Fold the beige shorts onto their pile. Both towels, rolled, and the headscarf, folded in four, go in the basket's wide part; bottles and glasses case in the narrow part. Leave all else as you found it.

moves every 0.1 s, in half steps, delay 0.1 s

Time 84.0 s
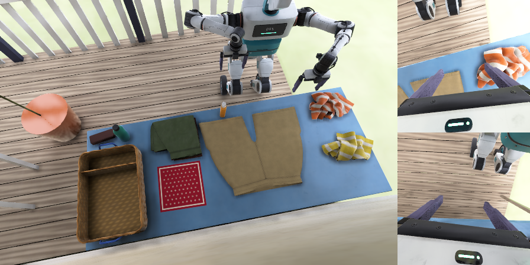C568 R544786477500600500600500507128e483730520 L654791439500600500600500507128e697736500

hold
R483490487496502501500 L494488496496500499500
R457474466490506501500 L487472487491500499500
R438466456485508501500 L482460485487500498500
R433464453484508501500 L482458483485500499500
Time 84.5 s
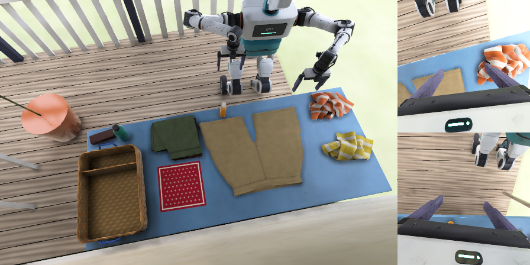C568 R536781471500600494600501503128e481732522 L652786437501600494600500507128e695734500

R436462450484508501500e487506519 L483458482485500499500
R436462450484508503500 L483458481485500501500
R435464452484508503500 L481458481485500501500
R435462452482508504500 L483458482485500499500
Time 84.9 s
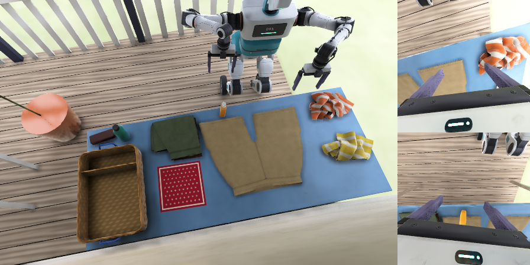C568 R522773460498598482600502497128e478734526 L648777433501598483600500507128e693730501

R434462451482508504500 L483458482485500499500
R436462450484508503500 L483458482487500498500e482476508
R437464452484508501500 L481456481487500498500
R435462452484508501500e500496506 L482456483485500499500
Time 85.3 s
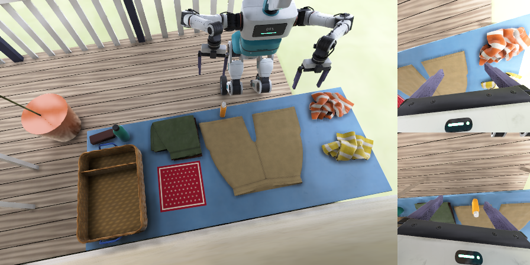C568 R508764449495595470600502491128e477735527 L644767429502596472600500507128e689725502

R435462452484508503500e502492506 L483458482485500499500
R437462452482508504500 L483458482485500499500
R436462450482508504500 L482458483485500499500
R434462451484508503500 L482458483485500501500
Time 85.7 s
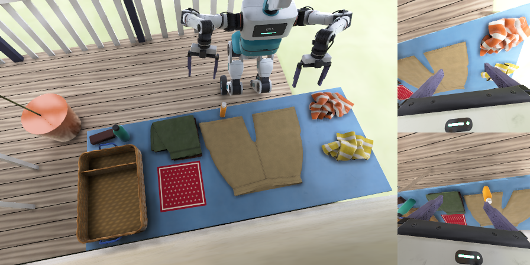C568 R493756439492591460599502485128e478734527 L640758425503592462600500507128e685721504

R435460452484508501500 L483456482485500501500
R435460452482508502500 L483456482485500499500
R435462452482510504500 L482456483485500499500
R435462452484510503500 L483456482485500499500
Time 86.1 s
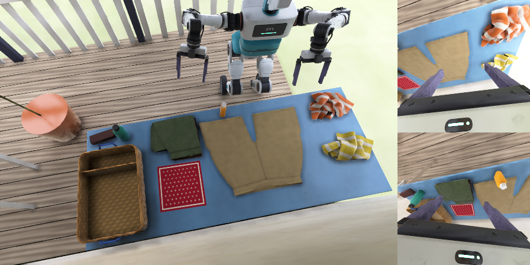C568 R479747428488585449598501478128e480732524 L636748421503587451600500507128e681719505

R437460452484508503500 L483458482487500498500
R435460452482508504500 L482458483487500498500e476482510
R452472466486506503500 L485468488489500499500
R480488486 L494484496494500500500
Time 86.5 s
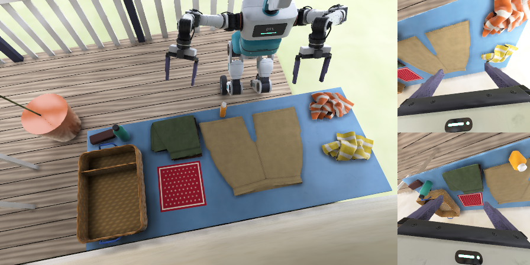C568 R466740419484579441596500473128e484729519 L633739418504582443600500507128e676715506

L501498497
hold
R498500501
R498494501e501488504 L498494501
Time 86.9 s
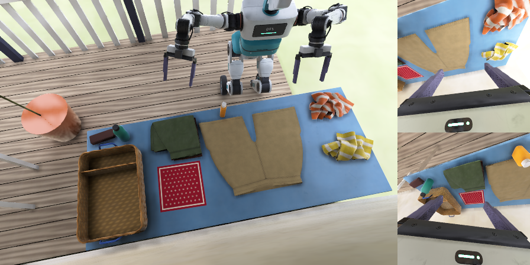C568 R465739418483579441596500473128e484729519 L633739418504582443600500507128e677715506

R500482500e501476504 L500482500e499482498
R502466499e501466502 L500468500e500468500
R500464500e500464500 L500466500e502464499
R500474500e498472501 L500474500e502472499
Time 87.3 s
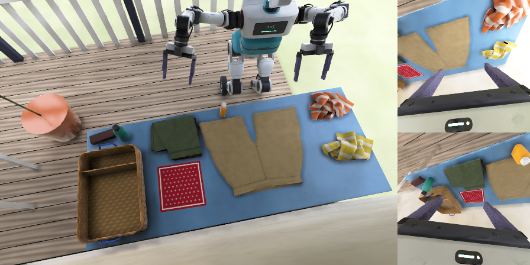C568 R465733418483579441596500473128e485722520 L633733418504582443600500507128e676709506

hold
hold
L500500500
hold
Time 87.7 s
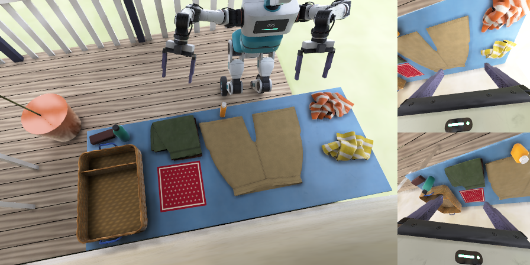C568 R465732418483579441596500473128e484721520 L633732418504582443600500507128e677708506

hold
B500500499
B501500493
B503500482
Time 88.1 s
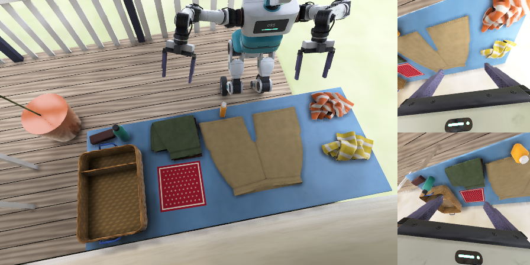C568 R464732419483579441596500472128e484721521 L632732417504582443600500507128e676708505

B505500469
R496500501 L496500499 B506500458
L496500499 B507500448
R497500503 B509499440
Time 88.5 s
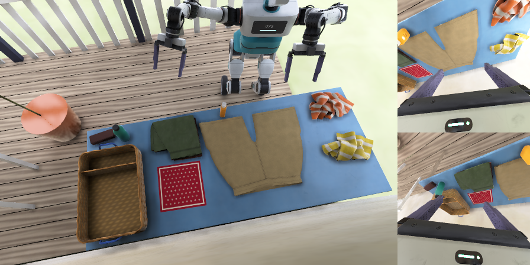C568 R447732435476579444592500461128e479721533 L612732412497582443600500494128e667708494

B510499433
R498502501500502500500 B511499428
L498500501500502500500 B511499425
B511499424
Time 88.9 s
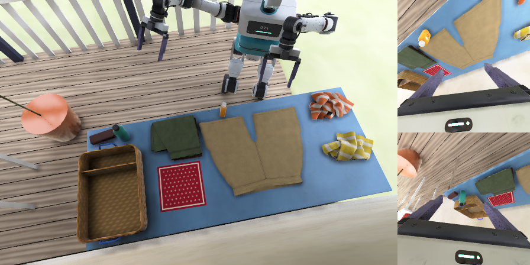C568 R420732467463579450581500441128e473721556 L577732409484582445596500472128e649708477

B510500425
B510500428
B510499434
B509499441
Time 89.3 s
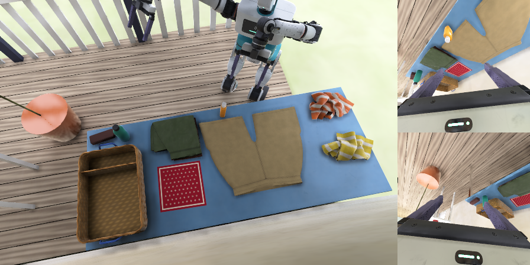C568 R402732505453579459566500425128e473721580 L542732414472582450588500452128e627708464

R499500498 B507500449
B506500458
L504498499 B505500470
R501500497 B503500482
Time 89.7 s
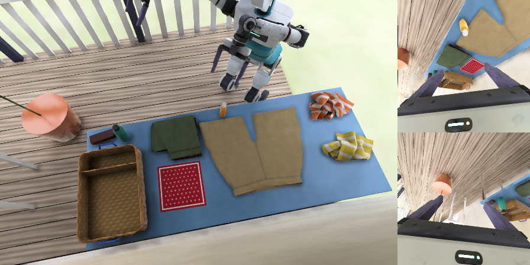C568 R395732529449579466555500417128e475721594 L522732420466582454580500441128e613708459

R501500496 L503500497 B502500493
R501498497500498500500 L504500499500498500500 B507500499
R501500497 B518500501
L497504497500500500500 B531500501
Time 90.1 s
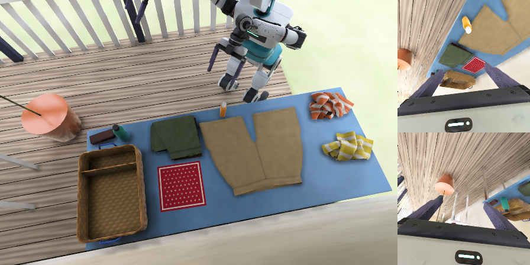C568 R393731528448578466555500417128e473721592 L519731418466582454580500440128e609708456

B542500500
B550500500
B557500500
B562500500
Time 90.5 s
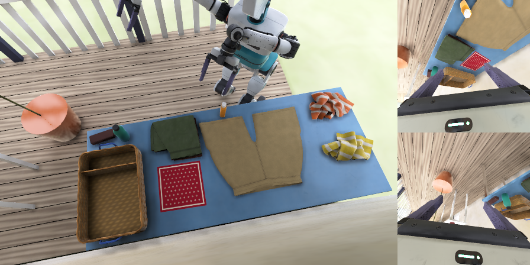C568 R380731511448579466555500417128e461721575 L506732401466582454580500440128e597708439

B564500500
L500500500 B562500500
B559500500
B553500500
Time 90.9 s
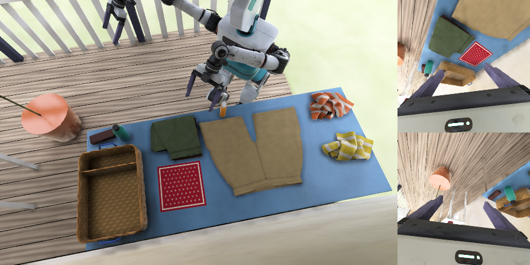C568 R363732489449579466555500417128e444721553 L489732379466582454580500440128e581708417

B546500500
B536500500
R501498502 B525500500
B513500500
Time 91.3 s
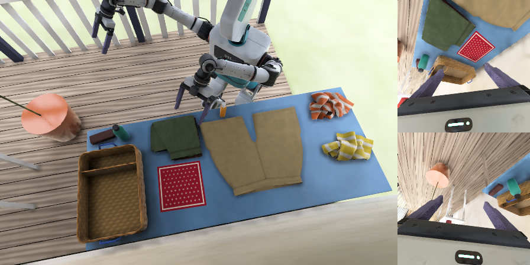C568 R353732475449579466555500417128e434721539 L479732365466582454580500440128e570708403

B504500502
B501500510
B503500521
R501500496 B506500533
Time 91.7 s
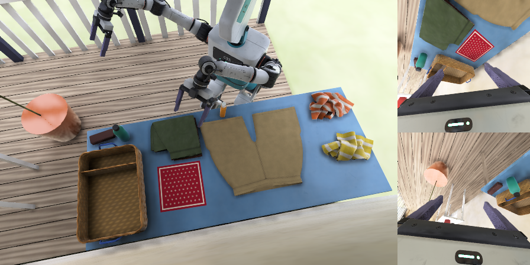C568 R353732468450579464558500418128e432721535 L483731362467582453582500443128e573708403

L501502496 B508500543
R501500497 B509500552
R501500497 L504500499 B511500559
B512501566
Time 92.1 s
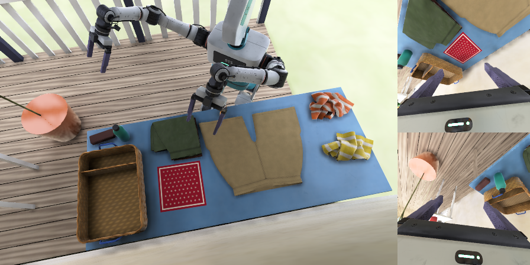C568 R359732433456579457570500428128e426721512 L503732349475582448590500456128e586708403

B513501572
B513501575
R502498499 B513501577
B513501577
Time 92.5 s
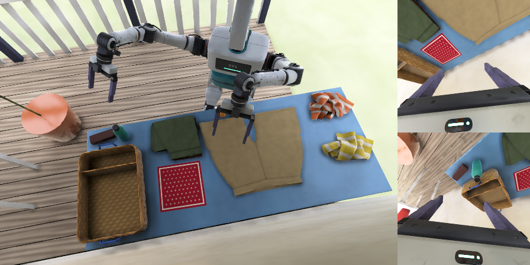C568 R376732385467579448584500446128e424721477 L536732336487582444597500478128e604708407

B513501576
R500500500 B512501572
B512501567
B511501561
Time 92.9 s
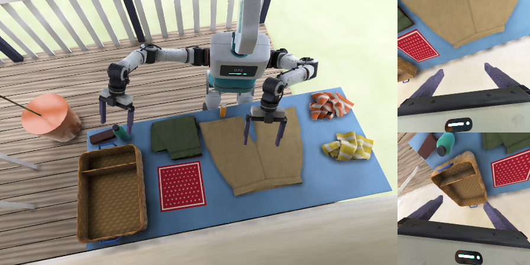C568 R404732343479579442594500466128e430721443 L571732331500582443600500500128e621708416

R498500501 B509500554
B507500545
B506500535
R497500503 L498500501 B504500525
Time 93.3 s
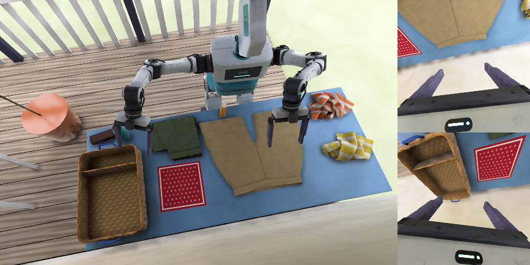C568 R426732320487579440598500479128e438721423 L593732332508582443599500514128e631708423

L497500499 B502500514
R495500504 L496498499
hold
hold
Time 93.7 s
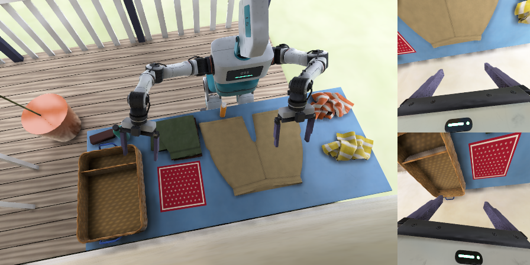C568 R429732317489579439598500482128e439721420 L596732332509582443599500516128e631708424

hold
R502498499
hold
hold
hold
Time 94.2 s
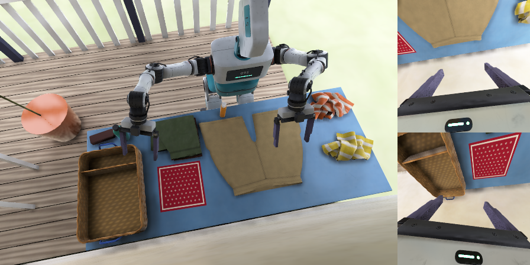C568 R429732317489579439598500482128e439721420 L596732332509582443599500516128e631708424

R513506519504514494460 L501504510504508499460
R527512537508526487460 L503510520505516496460
R534512543507530485460 L506512523507518496460
R534514543509530484500 L505512521508518497500
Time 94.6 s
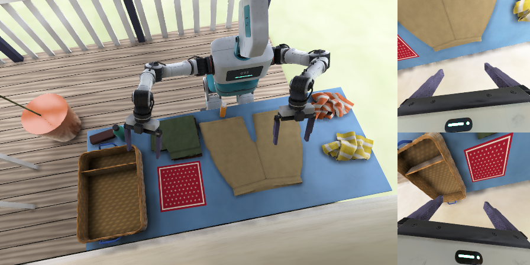C568 R434733324486582444594494467125e437721422 L597733336506583445600497507109e635709425

R531516542509530484460 L503512522509518497460
R533516541509530484468 L504512524509518495469
R534514543509530482500 L504510524507516496500
R534514543509530482500 L504512524508516497500
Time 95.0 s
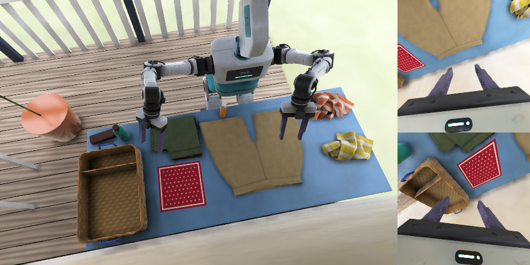C568 R442737333484587453582486445087e436721424 L597736341502586450600494493057e640710426

R534514543511530483500 L505512521508518497500
R534514543511530483500 L503512522507518496500
R536514543509530484500 L504512524507518496500
R534514543509530484500 L504512524509518497500
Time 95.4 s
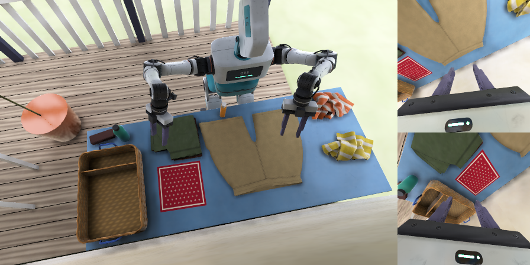C568 R449740343485592463565481427071e436720425 L598738346498589454598492479057e644712427

R536514543509530484500e501494508 L506512523509518497500
R535514541509530484500 L505512521507518496500e513500508
R536514543509530484500 L504510524507518496500
R536514543509530482500 L504510524507518496500
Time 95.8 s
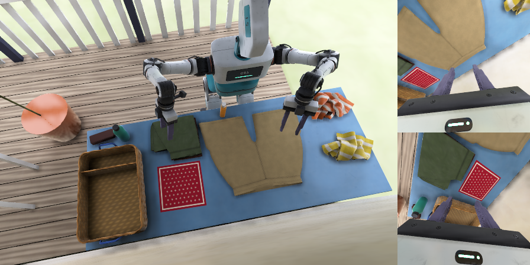C568 R457743352489595472544480413071e436720427 L599741351494592460593491466057e648712428

R535514541509530482500 L504512524509518497500
R538512542509530484500 L506512523508518497500
R538512542509530484500 L506510523507518496500
R538512542509530484500 L506510523507518496500
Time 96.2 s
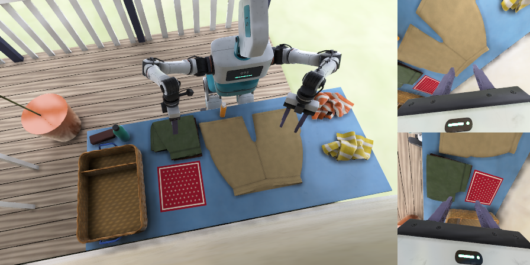C568 R465746361495598480520482404071e434721428 L601743356492594467587491452057e650714429

R535514541509530482500 L504512524507516496500
R534512537509528484500 L505512521508516497500
R521506525507516489500 L503506514506510498500
hold
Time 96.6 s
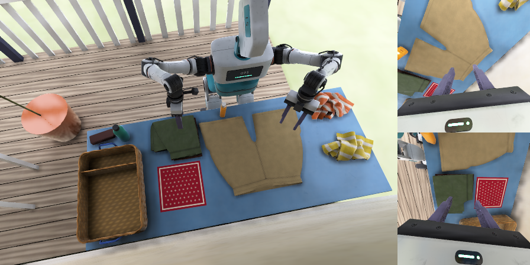C568 R472748369502599486500486401071e433722429 L602745360491596472581491443057e652715429

hold
R500500500500500500500
hold
hold
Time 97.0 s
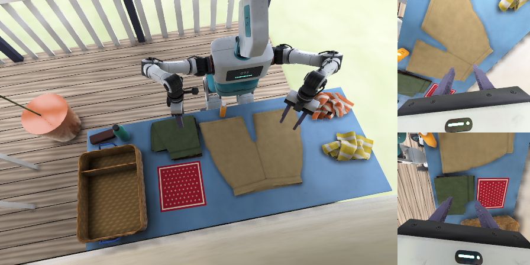C568 R472748369503599487500487401071e433722429 L601745361491596472581491443057e652715429

R522512516502516499500 L503510509501514502500
R545524533502532499500e499494511 L504520518499526504500
R554528541502536499500e500492513 L508522523500530506500
R553526543503536497500e501492508 L506520523501530508500
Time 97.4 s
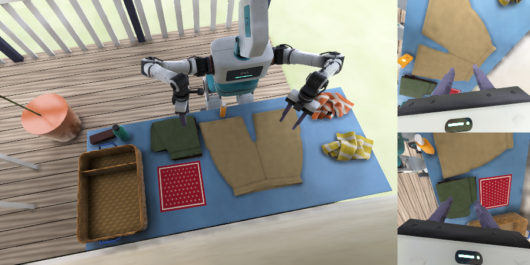C568 R479752375500599487481487403071e433721431 L602749364484595474572493431057e658719431

R550528542505536496500e503490503 L503522522500532506500
R552528541505536496500e505494496 L505524521500532506500
R552528541503536497500e507498489 L506522523500530506500
R552526541503536497500 L506522523502530506500
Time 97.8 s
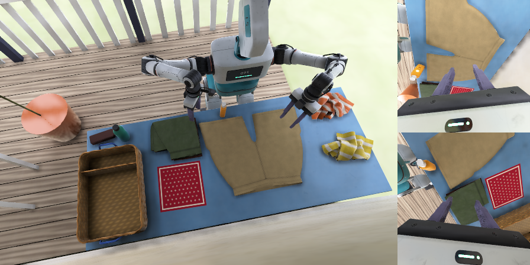C568 R491758384499599490455490411071e434720430 L603754369474594479554496416057e665726433

R552526541505536496500 L504522524502530506500
R552528541505536496500 L506522523500530506500
R552528541504536499500e518488485 L506522523500530506500
R552526541504536499500 L506522523502530506500e519522513
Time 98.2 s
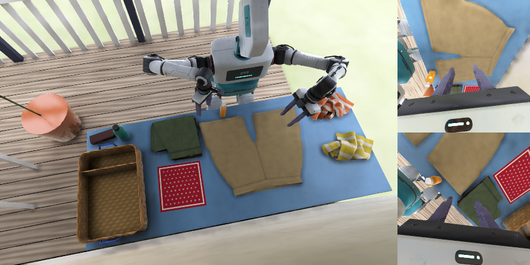C568 R502764394498600493433493426071e437716428 L605758374465593486533498406057e670732434

R553526539505538496500 L506522523502530506500e517518511
R554526541503538497500e523484481 L507522525500530506500
R552528541503536497500 L508522525500530506500
R552528541505536496500 L508520523500530506500
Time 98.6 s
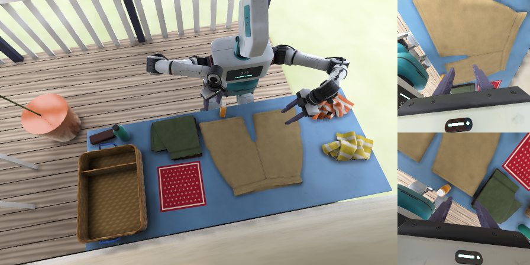C568 R514771403498600496415496448071e443711425 L606763379459591495510500401057e673736437

R552526541505536496500e532480483 L507522525502530506500
R554526541503536497500e535482479 L507522525502530506500
R554528541503536497500 L508522525500530506500
R550526540503534497500 L508520523500528506500
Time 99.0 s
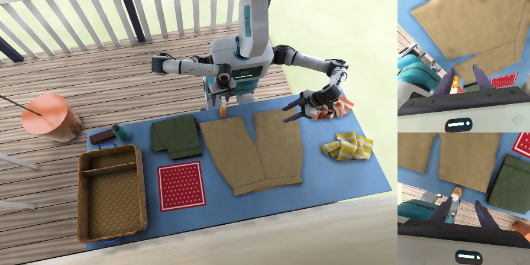C568 R526777412499600499404498473071e452706421 L608768385455589506487500401057e675741437

R529514524501522497500 L505512515501518504500
R509504508
hold
hold
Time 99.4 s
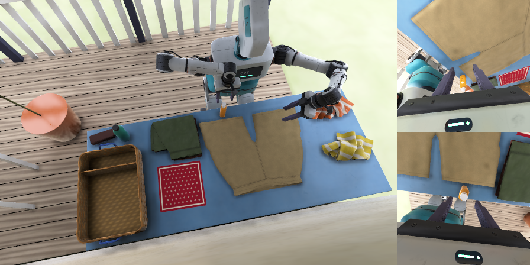C568 R529778415499600500401499483071e455703421 L608770387454588510479500402057e676743437

hold
hold
R499528498
R499556498502500499500
R500568500
